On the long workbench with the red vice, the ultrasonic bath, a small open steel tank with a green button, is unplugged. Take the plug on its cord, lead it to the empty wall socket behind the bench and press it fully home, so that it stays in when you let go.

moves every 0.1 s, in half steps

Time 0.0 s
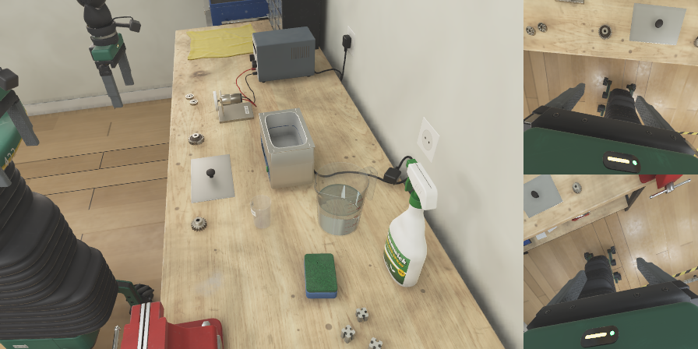C541 R373616396499600500501500400110e295537397 L391637494500600500501500400110e317543496

R497498501 L497498501
B501501498
B504502491
B509504483
B513506475
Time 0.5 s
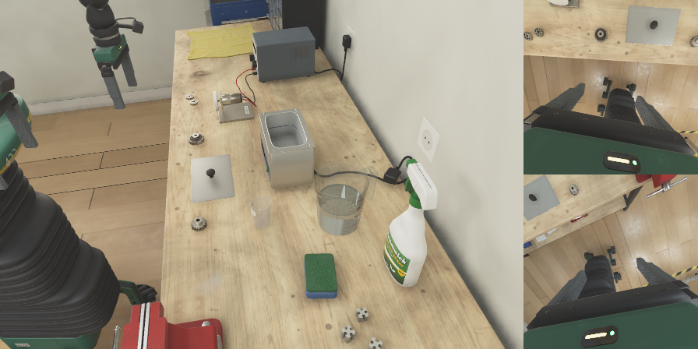C541 R373616393500600500497500400110e296537397 L395637490500600500497500400110e321543496

B516508466
B520510459
B525511452
B528512445
B531514439
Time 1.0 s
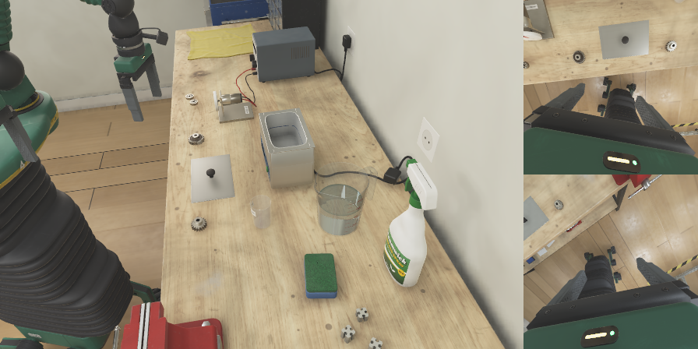C541 R375616381500600500478500402110e300537399 L415637473500600500479500402110e341543492

B533515434
B536515429
L498496499 B538516425
B539517423
B539517422
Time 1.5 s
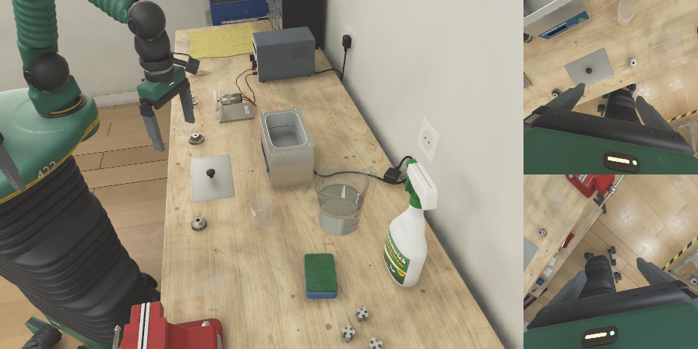C541 R374616363500600500452500413110e306537401 L439637439500600500452500412110e372543479

B540517421
B540517420
B540517421
B539517424
B537516427
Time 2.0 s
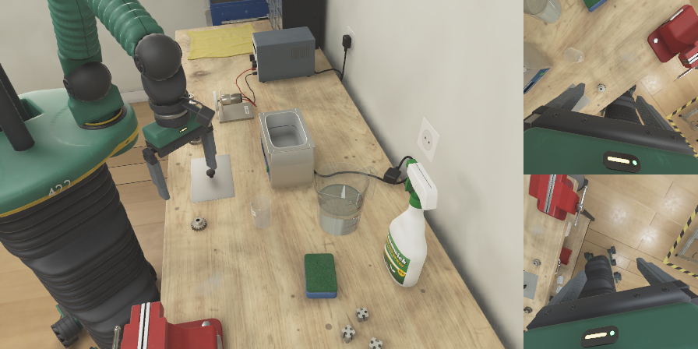C541 R368616345500600500429500429110e314537401 L451637401500600500430500429110e400543455

B535515430
B533515434
B530514440
B527512446
B524510452
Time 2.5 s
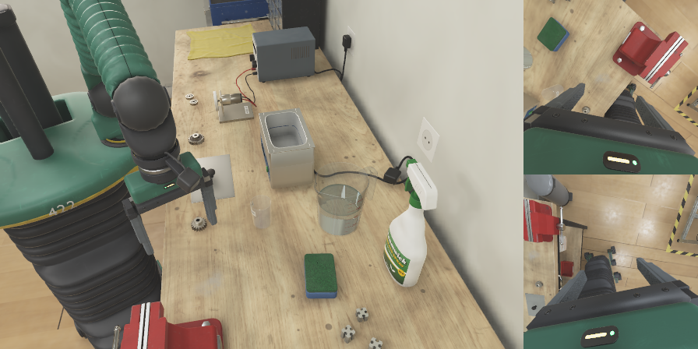C541 R358616331500600501413500450110e320537399 L452637363500600500413500450110e416543430

L495496502 B520509460
B516508468
B512506476
B508504484
R496496503 B504502492
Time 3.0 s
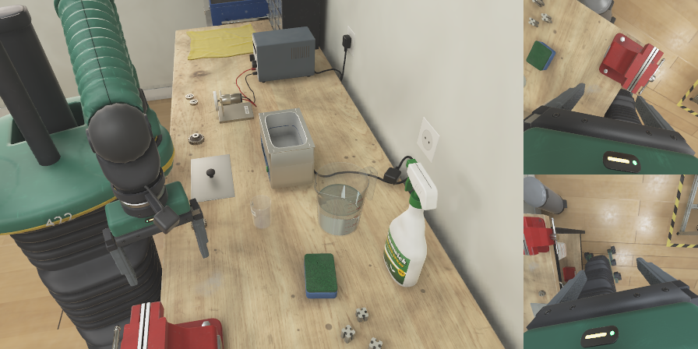C541 R353616326500600501409500459110e322537398 L450637348500600500409500459110e422543418

hold
hold
hold
hold
hold
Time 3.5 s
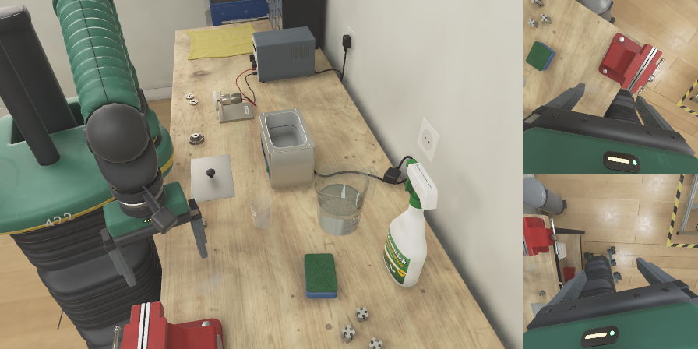C541 R352616326500600501409500459110e322537397 L449637348500600500409500459110e422543417

L531498528502486496460
L560498556503470495460
L571498565503464495460
L571498565503464493460
L572498563503464493473
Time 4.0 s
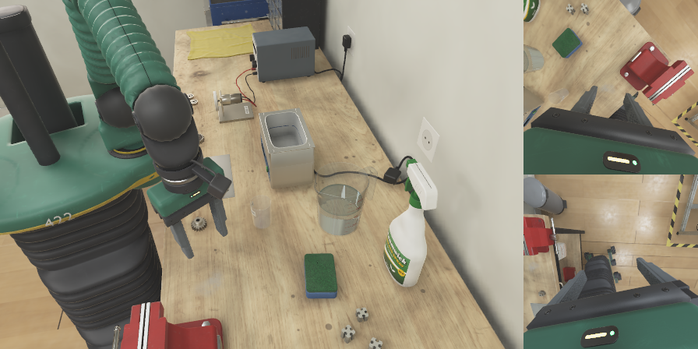C541 R352616326500600501409500459110e322537397 L466638362505600503424505436052e423542421

L570498563503464493500
L568498562503466493500
L567498564503466493500
L567498564503464493500
L568496562503464493500
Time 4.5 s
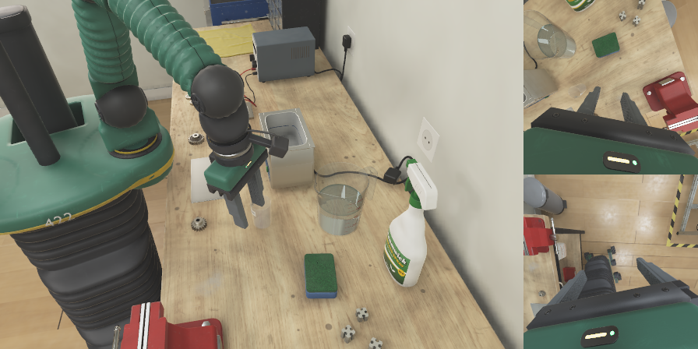C541 R352616326500600501409500459110e322537397 L485638379509599508450511414046e426542424

L570496563504464491500
L570498563504466491500
L567498564502466492500
L569498564501466489500
L569498564501464489500
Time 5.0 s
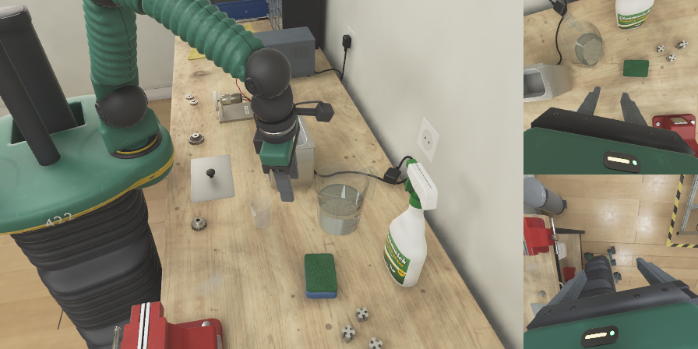C541 R353616326500600501409500459110e322537397 L505638395513598513481516403046e432543423

L569498564503464490500
L569498564501466489500
L570498563501466489500
L568496562502466487500
L568496562500466487500
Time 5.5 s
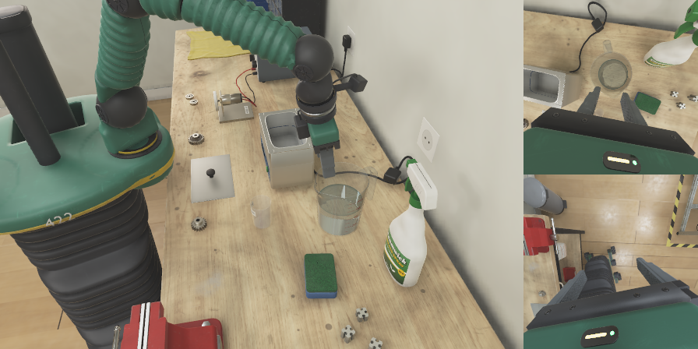C541 R353616326500600501409500459110e322537397 L524638412516597519515516403046e441547421

L567496564500466487500
L567496564500466487500
L566496561500466487500
L566498561500468487500
L566500561500468487500
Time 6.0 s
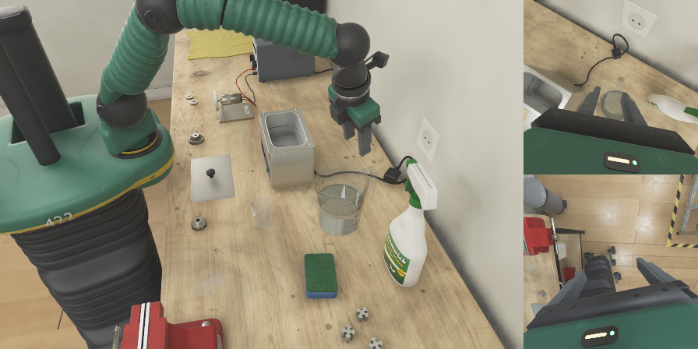C541 R353616326500600501409500459110e322537397 L543638428519595524547513413046e452555420

L566504561500466487500
L567514559500466487500
L567528555500468487500
L562550546500470487500
L557570534500474487500
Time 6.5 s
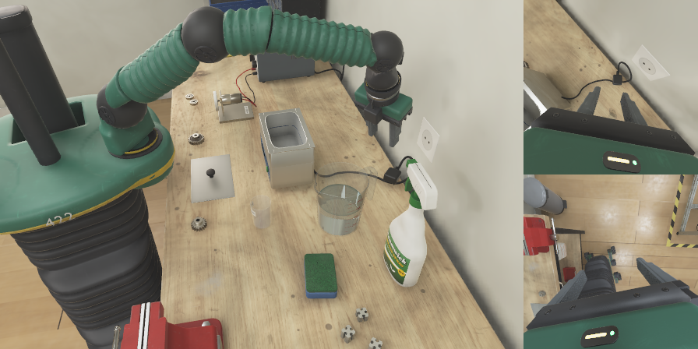C541 R353616326500600501409500459110e322537397 L562648442521593530572506431046e468569421

L543584521499480488500
L533588509498484490500
L525580503500488491500
L519566502499492493500
L509536500498496495500
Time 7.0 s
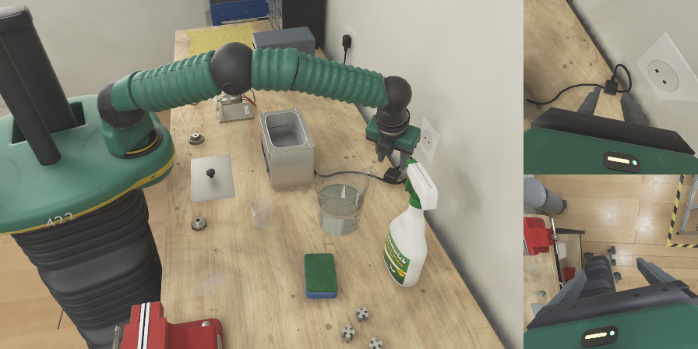C541 R353616326500600501409500459110e322537397 L570669445522592533581501441046e478585421

hold
L496496498
hold
hold
hold
L497494501
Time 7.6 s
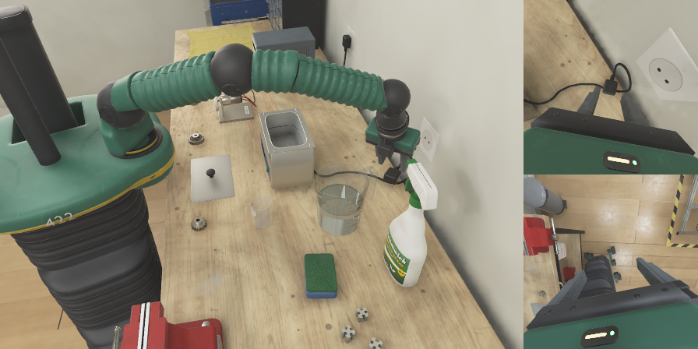C541 R353616326500600501409500459110e322537397 L570669444523592532581500441046e478586421

hold
L496494500
hold
hold
hold
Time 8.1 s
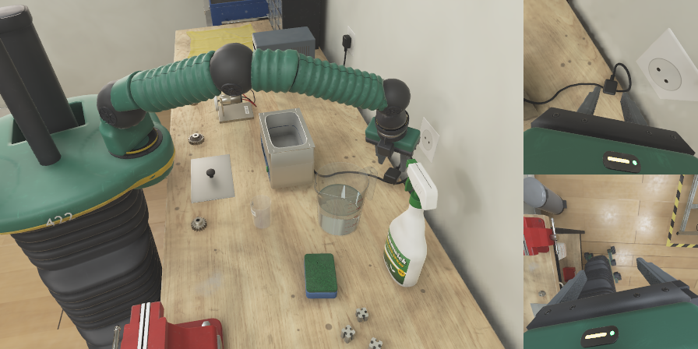C541 R353616326500600501409500459110e322537397 L570669444523592532581500441046e478586421

L502522510
L506548516
L507552517501502498500
L508542515
L506530514
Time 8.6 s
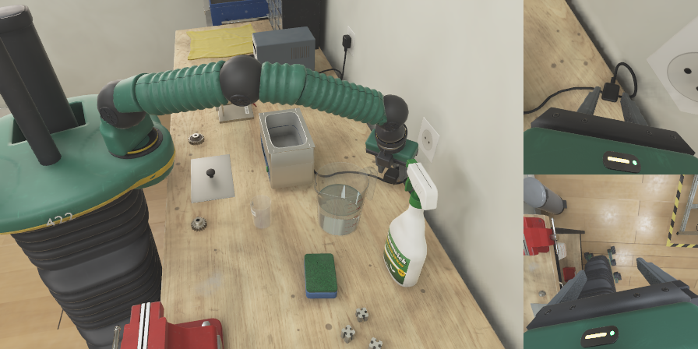C541 R353616326500600501409500459110e322537397 L572681448524592532580500441046e481592422

L504520511500500500500
L499508506
L496500503
hold
hold
L497496501500500500460
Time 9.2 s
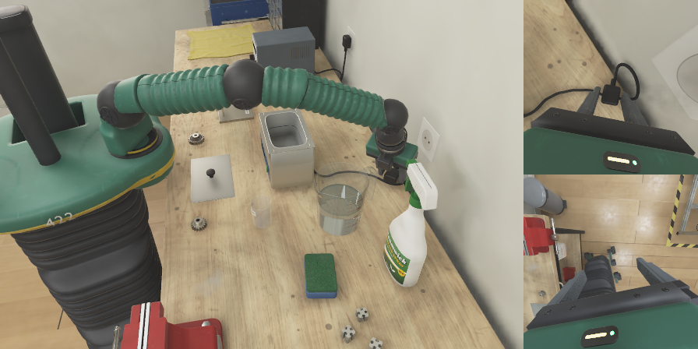C541 R353616326500600501409500459110e322537397 L573683448524592532580500441046e482595423

L497496501500500500460
L497496501500500500460
L497496501500500500464
hold
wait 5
L497492501500502500500
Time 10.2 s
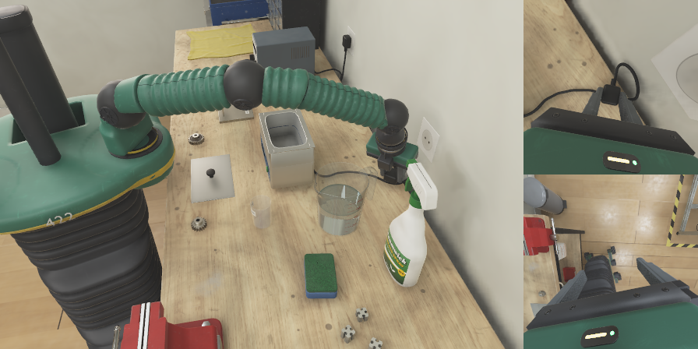C541 R353616326500600501409500459110e322537397 L573683448524592532580500440035e482595423

L495472497503512504500
L490446493507524508500
L486420487510536511500
L485408486515548516500
L484418488518554518500
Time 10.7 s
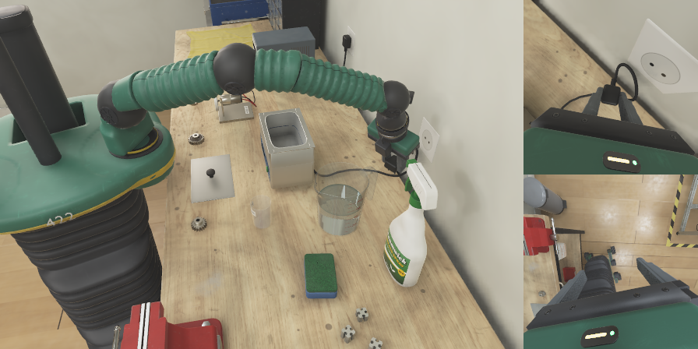C541 R353616326500600501409500459110e322537397 L571669446525591533561512422035e478585423

L486438493523558518500
L491460496523560516500
L493474497524558514500
L491480500524558514500
L491480500526558515500
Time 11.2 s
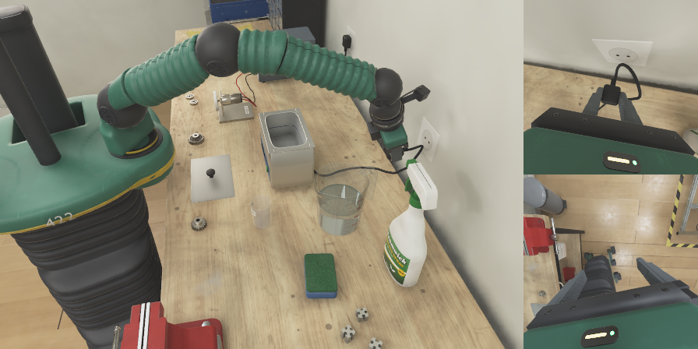C541 R353616326500600501409500459110e322537397 L569659445531587537509537407035e472575421

L492480498525558512500
L492482498525560512500
L492484498525560512500
L495482497527558513500
L495482497529556514500
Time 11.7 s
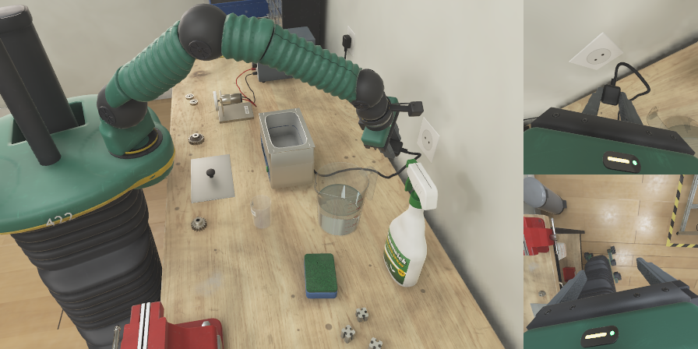C541 R353616326500600501409500459110e322537397 L568655444543582538455555430035e467567421

L495484497530556512500
L495486497530556512500
L494484499532556511500
L496484500533554509500
L498486499536552508500
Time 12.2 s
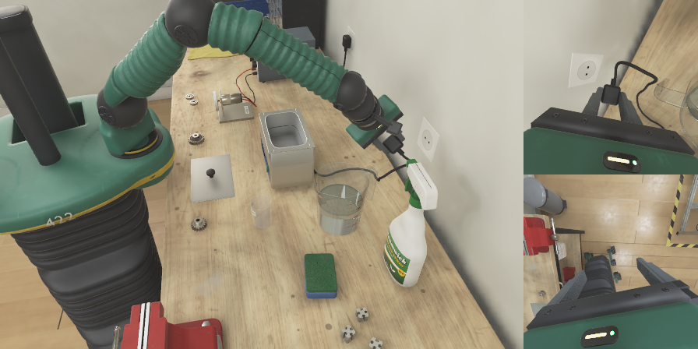C541 R353616326500600501409500459110e322537397 L567652443554576536424562481035e462562422

L500488500539552508500
L500490500542552505500
L501490498543550503500
L501492498544548501500
L503494499543544499500
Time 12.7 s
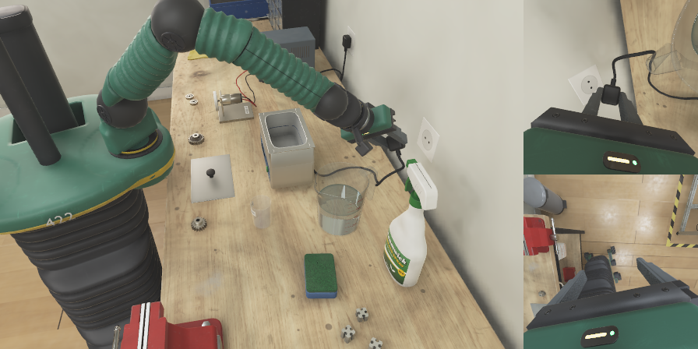C541 R353616326500600500409500459110e322537397 L568651443568565534427554542035e457562414

L502500501540540499500
L500498500543540499500e476624353
L504492497545544495500e475666355
L509480491548548492500
L509484495548546492500
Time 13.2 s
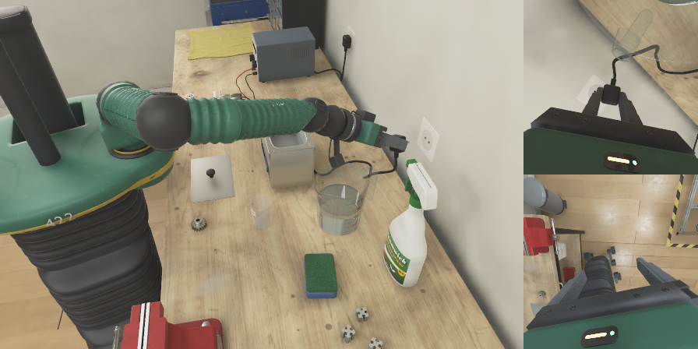C541 R353616326500600501409500459110e322537397 L570651442582551527454529584035e451593383

L508490497546546491500
L507494499546546491500
L504496500534534494500
hold
L499496506503502499500
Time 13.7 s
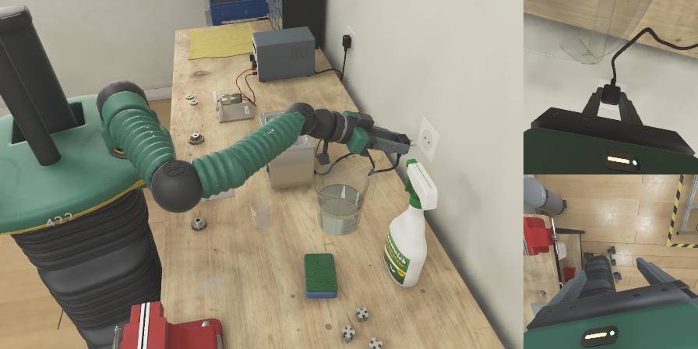C541 R353616326500600501409500459110e322537398 L571650440590541513485500599035e452619379

hold
L496496505
hold
hold
hold
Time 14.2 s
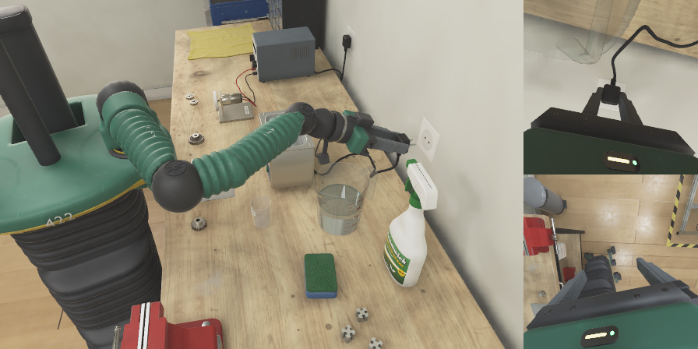C541 R353616326500600501409500459110e322537397 L572650440590540513485500599035e452619379

hold
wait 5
L514498507501502498500
L531500513502502496500
L531500513
L522496509
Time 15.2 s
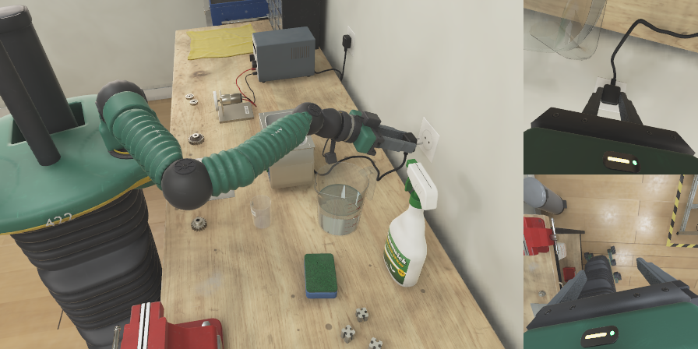C541 R353616326500600501409500459110e322537397 L577651442591539513486500599035e456621382

L513494504
L507494503
L505494503
L508494502
L510496503
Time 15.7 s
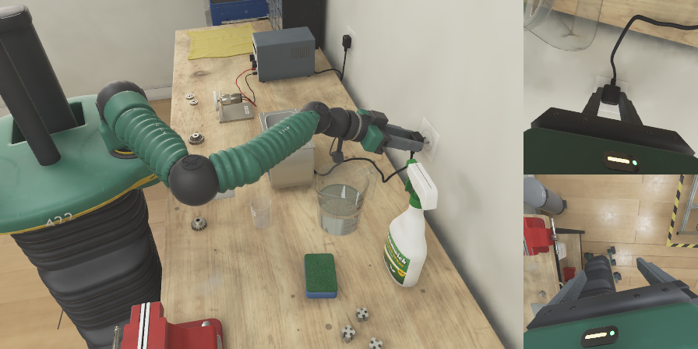C541 R353616326500600501409500459110e322537397 L581651442591539513486500599035e458620384

L509496504
L506496505
hold
hold
L514496502500498496500
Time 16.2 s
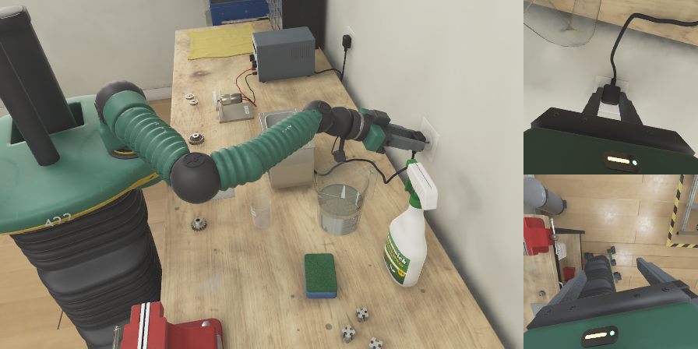C541 R352616326500600501409500459110e322537397 L581651443591539513486499599035e459620385

L523496502
L525496503
L527496504499502497500
L530496506
L530496506
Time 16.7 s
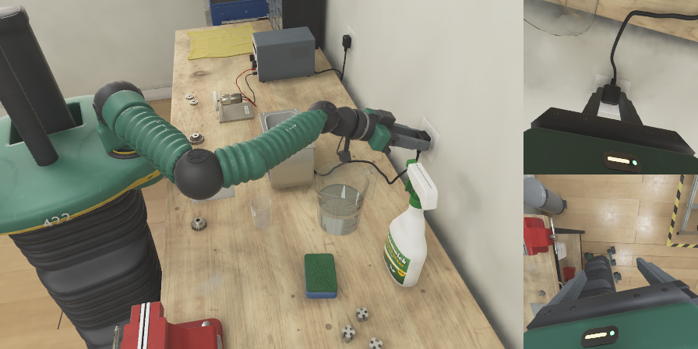C541 R351616326500600501409500459110e322537397 L585651443591539513486500599035e462620387

L527496504
L525496503
L514496502
L504496500
L496496500
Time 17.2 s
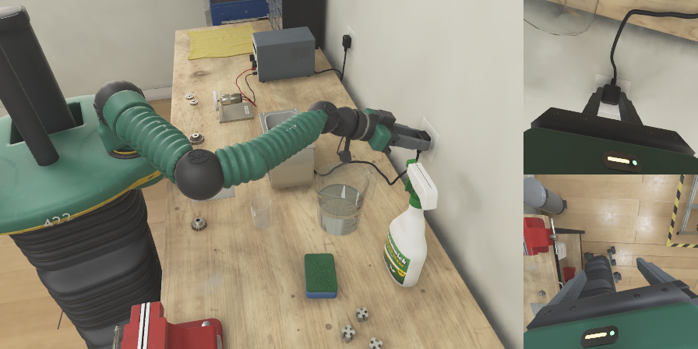C541 R352616326500600501409500459110e323537397 L585651443591539513486500599035e461620386

L492496498500500500500
L491496500
hold
hold
hold
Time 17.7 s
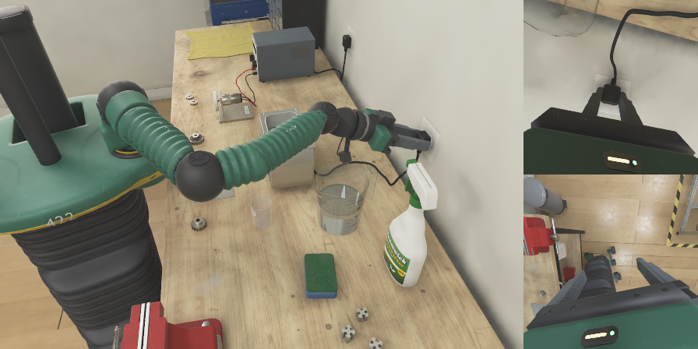C541 R353616326500600501409500459110e322537397 L585651443591538513486500599035e461620385

L489496499500500500535
hold
L492494498
hold
hold
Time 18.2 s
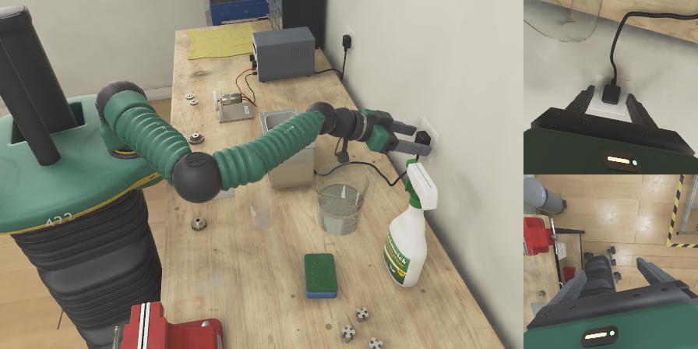C541 R352616326500600501409500459110e322537397 L583650442591538513486500599070e460620385

hold
hold
hold
hold
L489492499
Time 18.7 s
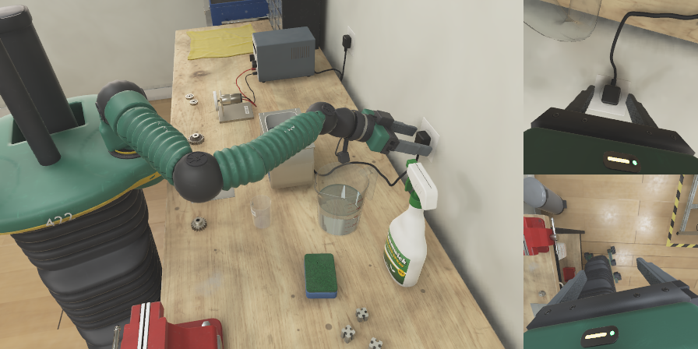C541 R353616326500600501409500459110e322537397 L584651443591539513486500599070e460620385

L479488498
L461478494
L444468493
L429452490
L421436489
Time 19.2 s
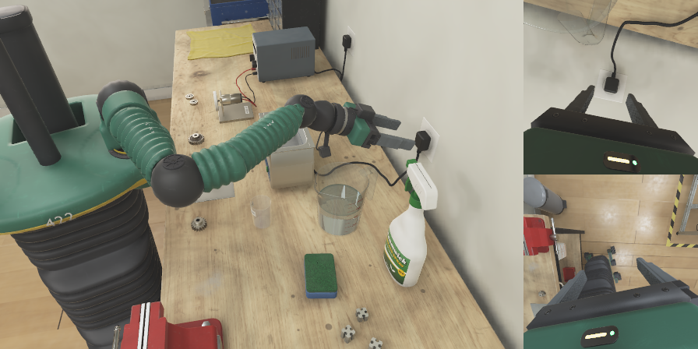C541 R353616326500600501409500459110e322537397 L570643441591538513486500599070e452616379

L420428490e448458470
L428428492
L458454495
L485482499
hold
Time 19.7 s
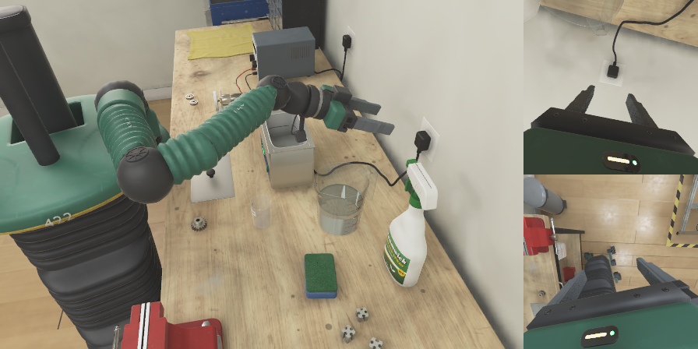C541 R352616326500600501409500459110e322537397 L558631439591538513486500599070e442608374

hold
hold
hold
L496494503
hold
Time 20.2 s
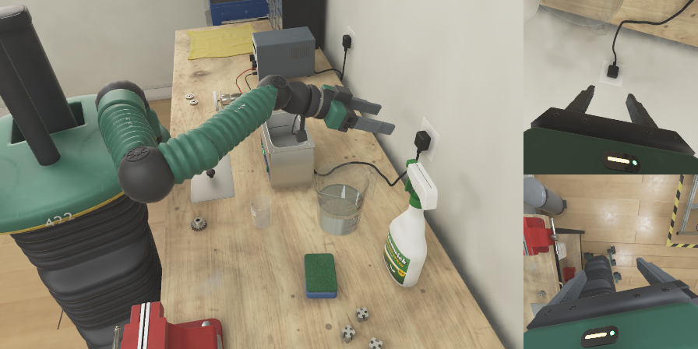C541 R353616326500600501409500459110e322537397 L558631439591539513486500599070e442607374

hold
hold
hold
hold
hold
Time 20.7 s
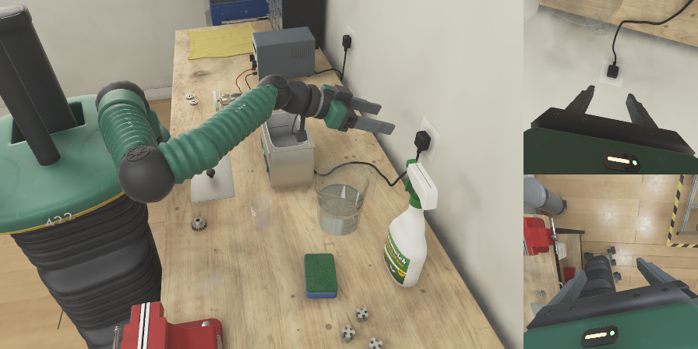C541 R353616326500600501409500459110e322537397 L558631439591539513486500599070e442607374

hold
hold
hold
hold
hold
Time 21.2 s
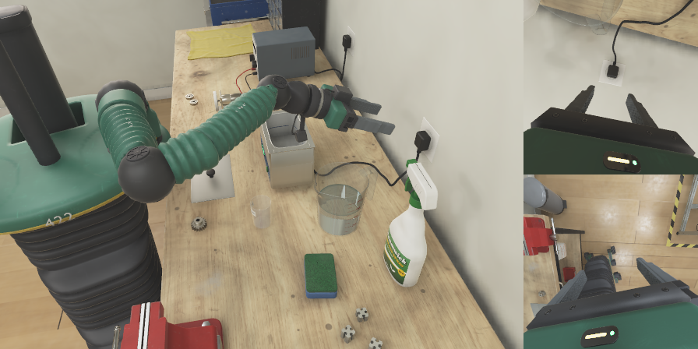C541 R353616326500600501409500459110e322537397 L558631439591539513486500599070e442607374

done
